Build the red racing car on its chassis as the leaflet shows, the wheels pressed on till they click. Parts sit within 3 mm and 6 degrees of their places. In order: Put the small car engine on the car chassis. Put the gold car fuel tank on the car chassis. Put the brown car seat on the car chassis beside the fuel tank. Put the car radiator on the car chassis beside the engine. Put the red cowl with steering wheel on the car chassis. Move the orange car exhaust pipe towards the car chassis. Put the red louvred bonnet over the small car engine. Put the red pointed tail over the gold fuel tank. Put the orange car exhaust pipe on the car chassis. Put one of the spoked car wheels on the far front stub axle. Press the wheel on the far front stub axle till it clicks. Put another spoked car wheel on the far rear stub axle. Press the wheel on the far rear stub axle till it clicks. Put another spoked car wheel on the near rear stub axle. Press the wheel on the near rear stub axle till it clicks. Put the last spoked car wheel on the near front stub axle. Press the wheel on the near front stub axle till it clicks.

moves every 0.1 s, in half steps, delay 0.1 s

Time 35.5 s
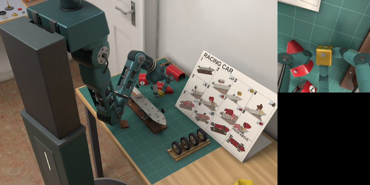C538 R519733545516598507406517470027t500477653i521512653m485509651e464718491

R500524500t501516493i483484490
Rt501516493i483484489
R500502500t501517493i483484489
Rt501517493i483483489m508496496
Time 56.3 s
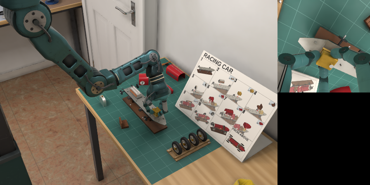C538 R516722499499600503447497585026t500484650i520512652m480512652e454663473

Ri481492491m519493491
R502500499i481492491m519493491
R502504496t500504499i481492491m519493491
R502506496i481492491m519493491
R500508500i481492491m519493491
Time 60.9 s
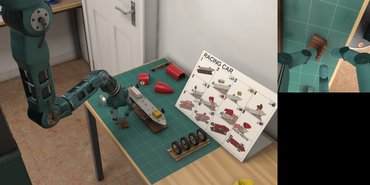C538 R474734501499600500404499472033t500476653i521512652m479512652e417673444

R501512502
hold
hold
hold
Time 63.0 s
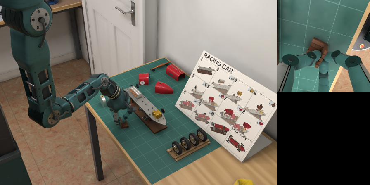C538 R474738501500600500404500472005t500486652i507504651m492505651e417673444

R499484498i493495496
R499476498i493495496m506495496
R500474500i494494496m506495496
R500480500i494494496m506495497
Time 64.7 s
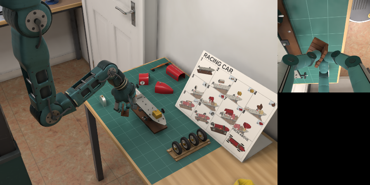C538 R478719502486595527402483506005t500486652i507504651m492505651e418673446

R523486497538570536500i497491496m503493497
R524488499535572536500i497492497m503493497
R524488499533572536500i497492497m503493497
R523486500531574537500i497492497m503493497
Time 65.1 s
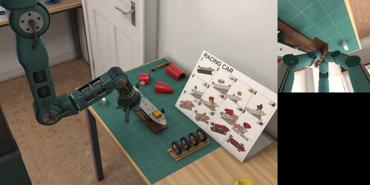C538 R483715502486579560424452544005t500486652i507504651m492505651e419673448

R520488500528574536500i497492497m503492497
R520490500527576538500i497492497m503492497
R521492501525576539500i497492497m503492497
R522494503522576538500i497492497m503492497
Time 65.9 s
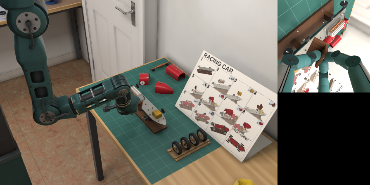C538 R493711503532557576528418550005t500486652i508504651m492505651e417673448

R524494504510578545500i497492497m502492497
R525496506508576547500i497492497m502492497
R525498506505574546500i497492496m502492497
R526498505504574548500i497492496m502492497
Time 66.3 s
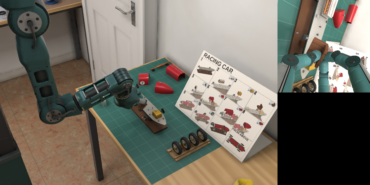C538 R498710504550566556572433515005t500486652i508504651m492505651e422673449

R526498505501574550500i497492496m502492497
R528498506499574551500i497492497m502492498
R529498505499574551500i497492497m502492497
R529502505496572554500i497492497m502492497
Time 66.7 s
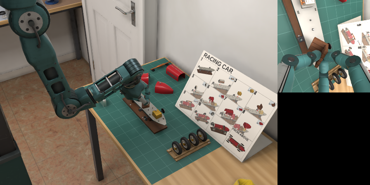C538 R504710505546584529588463470005t500486652i508504651m492505651e433672455

R529504505493568556500i497492497m502492497
R531506504490564559500i497492497m502492497
R530510502490560559500i497492497m502492498
R527516502491550550500i497492497m502492498
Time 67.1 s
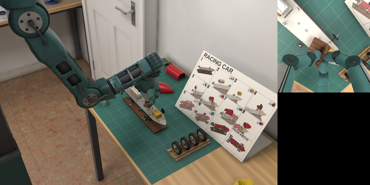C538 R509712505516598507572493431005t500486652i508504651m492505651e451667462

R520522503491538537500i497492497m502492498
R510526500493524523500i497492497m502492497
R503522500497512510500i497492497m502492497
R500516500500504503500i497492497m502492497
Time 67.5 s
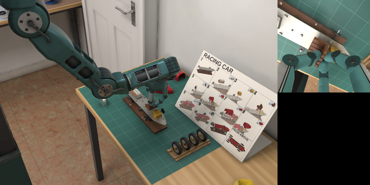C538 R512717506492600500552504415005t500486652i508504651m492505651e464659466

Ri497492497m502492497
Ri497492497m502492497
Ri497492497m502492497
Ri497492497m502492497
R498502501i497492497m502492497
R498504504i497492496m502492497
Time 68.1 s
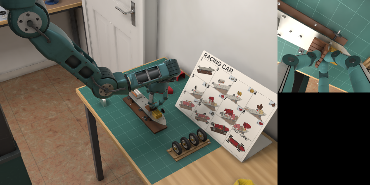C538 R513718506492600501552505415005t500486652i508504651m492505651e465659466

R498506504500502500500i497492496m502492497
R500508503i497492496m502492497
R500512500i497492497m502492497
R500512500i497492497m502492497
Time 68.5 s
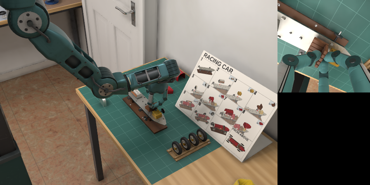C538 R512720506492600501551505414005t500486652i508504651m492505651e465659466

R500510500i497492497m502492497
R500508500i497492497m502492497
Rt501512494i497492497m502492497
Rt501512494i497492497m502492497
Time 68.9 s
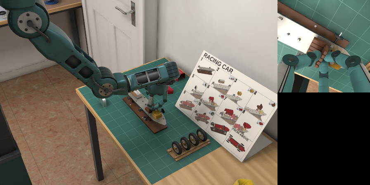C538 R512722506492600501551505414005t500486652i507504651m492505651e465659467

Rt501512494i497492497m502492497
Rt501512494i496494497m503494497
R500500500t500506498i499497499m501496499
R500496500t500499500i501500500m500500501
Rm499501500
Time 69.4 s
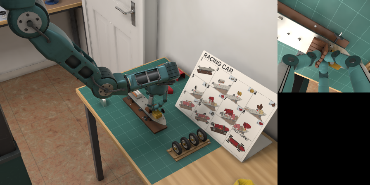C538 R512722506492600501551505414006t500485653i508504651m491505651e465659466

R500498500t500499500i502501500m498501500
R500498500t500499499i502501500m498501499
Rt500497499i503502500m497502500
Rt500491499i511506501m490506501
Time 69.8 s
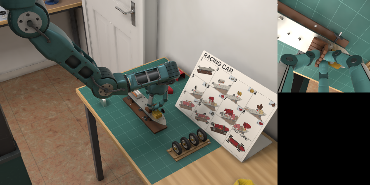C538 R512721506492600501551505414010t500483653i509505651m490506651e465659466

Rt500490500i512507501m489507501
Rt500493500
Ri508505502
R500498500i508504502m497502501
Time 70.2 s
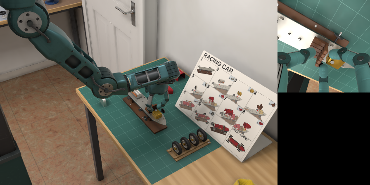C538 R512721506492600501551505414031t500474652i519511651m479512652e465659466

R498488501i504502501
R492476506497502500500i501500500
R475466514494506499500
R457464526490512497500t500496500i502501500m496502500
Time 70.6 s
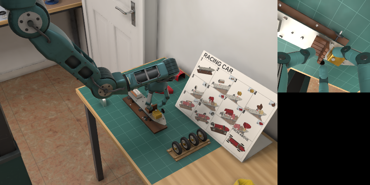C538 R511717507492600499550503413037t500473652i524514653m477513653e464659467

R433478541486520495500
R415496553485524497500
R406512558486528495500
R404522559491528492500
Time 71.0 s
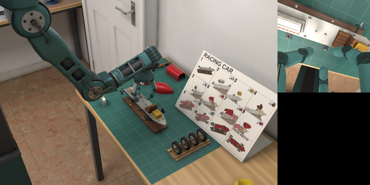C538 R496714516494599491537493407044t500470652i526515653m474515653e453664469

R403528557497526492500
R403530557499526493500
R403530557505526494500
R402532556509524495500
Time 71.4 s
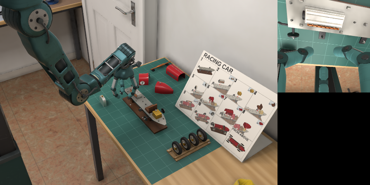C538 R476720528498599488517489402044t500470652i526515653m474515653e439669468

R406530552512520496500
R417528549515518496500
R437520536513514497500
R457514523510508500500
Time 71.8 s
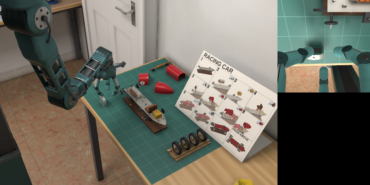C538 R457726540500600497502497400044t500469652i526515653m474515653e429671465

R479508512
hold
hold
hold
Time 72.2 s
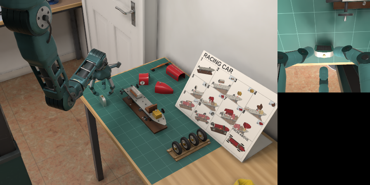C538 R453727542500600500500500400044t500469652i526515653m474515653e427671463

R503508500
R503520500501502502500
R503530500
R502536499
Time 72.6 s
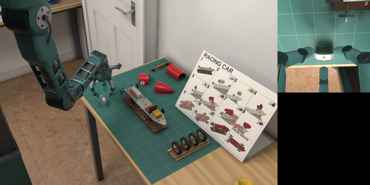C538 R453730542499600500499500400044t500469652i526515653m474515653e427671463

R502530499
R500518500
R500508500500500500500
hold
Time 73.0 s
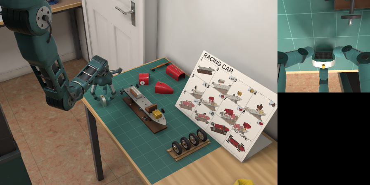C538 R454736542499600500499500400044t500469652i526515653m474515653e427671464

R500500500
hold
Rt500502500i497498500m503498500
Rt500504500i495497500m505497500
hold
Rt500504501i495497500m505497500
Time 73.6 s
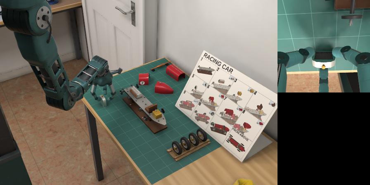C538 R453736542499600500499500400038t500472652i523513653m476514653e428671464

Rt500504501i495497500m505497500
Rt500505500i495497500m501500500
Rt500506500i495497500
Rt500506500i495497500
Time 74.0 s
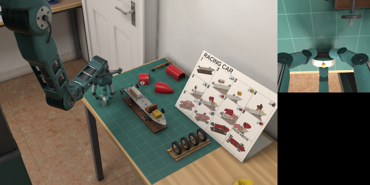C538 R453736542499600500499500400028t500477653i517510653m480512653e428671464

Rt500505500i495497500
Rt500506500i495497500
Rt500506500i495497500
Rt500506500
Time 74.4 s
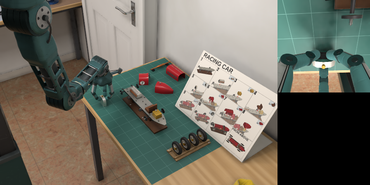C538 R453736542499600500499500400020t500484653i512507653m478513653e428671464

Rt500502499i497498499m504498499
Rt500505497i492496495m510494496
Rt500509494i487492490m516491492
Rt500510494i486492490m516490491
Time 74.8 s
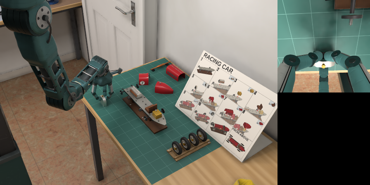C538 R453736542499600500499500400012t500489651i508504652m481511652e428671464

R500498500t500505497i490494494m513493494
R500488500m513492494
R500478500t500505497i491495494m513492493
R500472500i490494493m514492493
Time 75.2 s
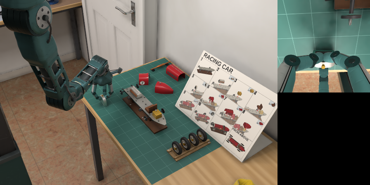C538 R454735542500600500499500400009t500492650i506503650m481511652e427671464

R500472500
R500482500t500507496i488493492m516491491
Rt500508495i486492490m518490490
hold
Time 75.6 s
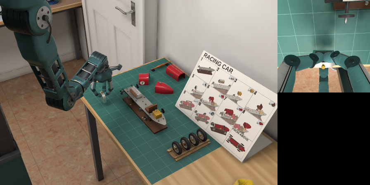C538 R453730542499600500499500400008t500492649i506503650m481511652e427671463

hold
R500482500
R500464500
R500444500
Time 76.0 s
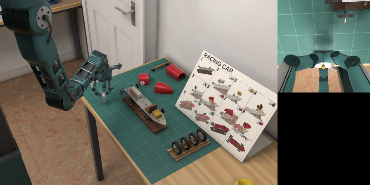C538 R453728542500600500499500400008t500492649i506503650m481511652e427671463

R500430500
R500432500
R500448500
R500472500
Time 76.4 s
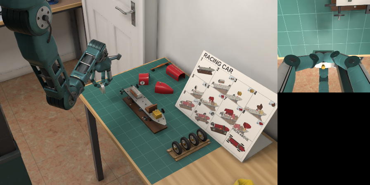C538 R453715542500600501499501400008t500492649i506503650m481511652e428671464

hold
hold
hold
R500500500
Re499486498
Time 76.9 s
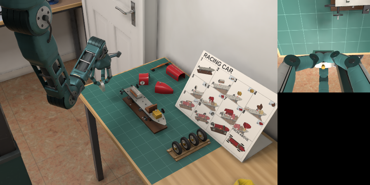C538 R453713542499600500499500400008t500492649i506503650m481511652e428671465

Re499474496
Re498468494
Re498466494
Re498466494
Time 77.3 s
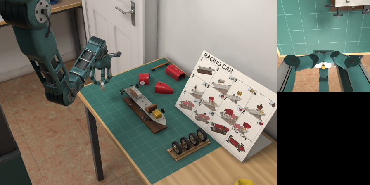C538 R454713542499600500499500400008t500492649i506503650m481511652e428667465

Re499470496
R500498500e499476498
R500496500e499484498
hold
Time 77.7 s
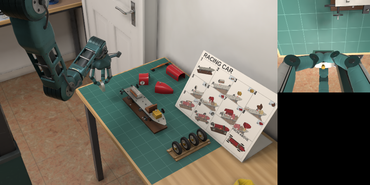C538 R454713542499600500499500400008t500492649i506503650m481511652e428660464

hold
hold
B505500499
B517500496
B529500493
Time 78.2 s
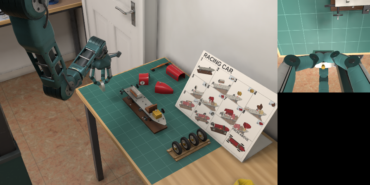C538 R454713542500600500499500400008t500492649i506503650m481511652e428660464

B533500492
R509504505 B525500494
hold
hold
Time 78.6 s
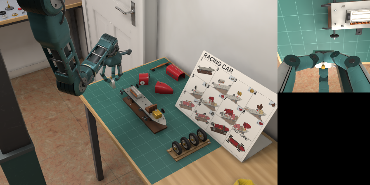C538 R467713548499600500497500400008t500492649i506503650m481511652e438660470

hold
hold
hold
hold
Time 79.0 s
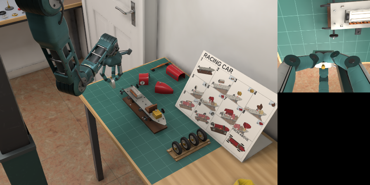C538 R465712547500600501497501400008t500492649i506503650m481511652e439660470

hold
hold
hold
hold
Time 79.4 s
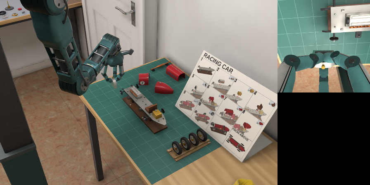C538 R467713548499600500497500400008t500492649i506503650m481511652e439660470

R504496502495488497500
R512494506488474494500
R519492511478456492500
R520488509474440490500
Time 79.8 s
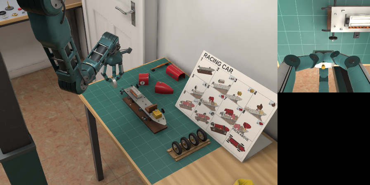C538 R467712548502600496506496400008t500492649i506503650m481511652e440659472

R522484508474428493500
R523484507476422496500
R526484507483420501500
R528488509489418509500
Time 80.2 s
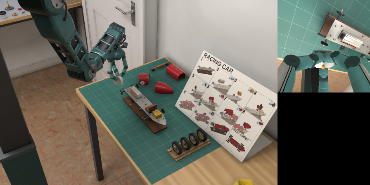C538 R472710549514597482552477418008t500492649i506503650m481511652e446654485

R529494507494418515500
R529500507499420518500
R528508506506424523500
R525516506507432525500
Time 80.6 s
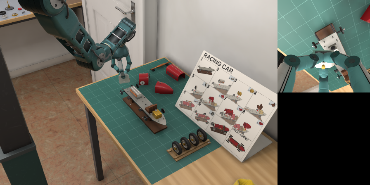C538 R478709551515598486591481463008t500492649i506503650m481511652e454649494

R518524503508448522500
R513526503507464515500
R508524501505480509500
R503518500
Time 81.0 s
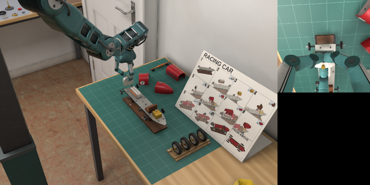C538 R482713552504600494600496498008t500492649i506503650m481511652e462642501

R500510500
hold
R500498500
hold
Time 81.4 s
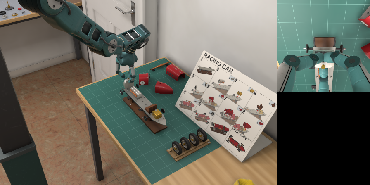C538 R482716552502600496600499504008t500492649i506503650m481511652e464640502

hold
R501502502499500498500
R503504503
R503506503
R500510500
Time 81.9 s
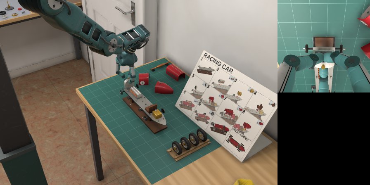C538 R483717552502600496600498504008t500492649i506503650m481511652e464639503

R500510500
R502510499
R500508500
R500504500
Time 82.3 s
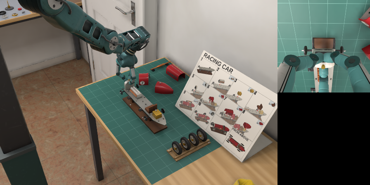C538 R483719552502600495600498504008t500492649i506503650m481511652e465638504

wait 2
Rt500507496i487493491
R500500500t500500499i495497496m512493494
Rt500488502i509505501m502499498
Rt500480504i518510503m495503501
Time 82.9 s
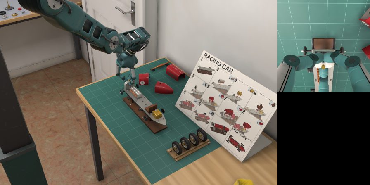C538 R483720552502600496600498504009t500491649i506504650m481511652e465637505

Rt500480504i519511503m494503501
Rt500488501i516509502m493504501
Rt500496500i506504500m496502500
Ri501501500m499501500
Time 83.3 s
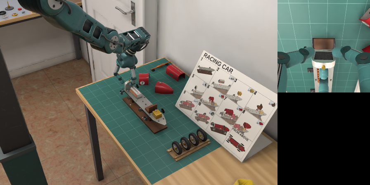C538 R483720552502600496600498504041t500471652i525514652m475514652e465637505

R500496500t500501500
R500486500502500499500m501499500
R499474498504502499500
R499466498516510497500
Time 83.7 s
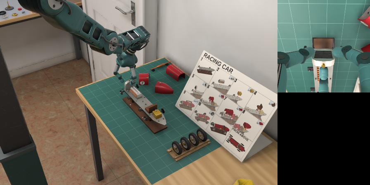C538 R483718552503600496600497504041t500472652i525514652m475514652e464638504

R500460497525518496500
R499464493538528493500
R499470493552536491500
R497478493559540491500
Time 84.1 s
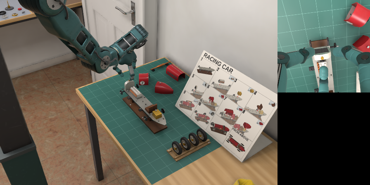C538 R483710552508598517599494487040t500472652i525514652m475514652e458649490

R496478495561542489500
R496482495554538490500
R499488496541528493500
R502494499525518496500
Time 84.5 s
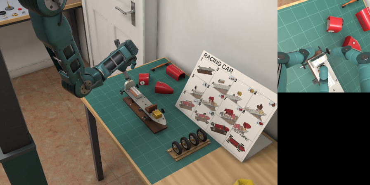C538 R483705552524583550591499459040t500472652i525514652m475514652e443659468

R501498502510508497500
R501500502
hold
hold
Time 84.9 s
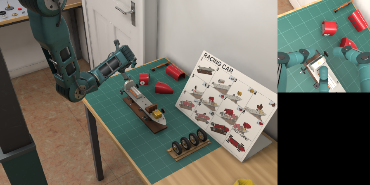C538 R483705552528579555589501454040t500472652i525514652m475514652e439660463

hold
hold
Re500508500
Re500514500
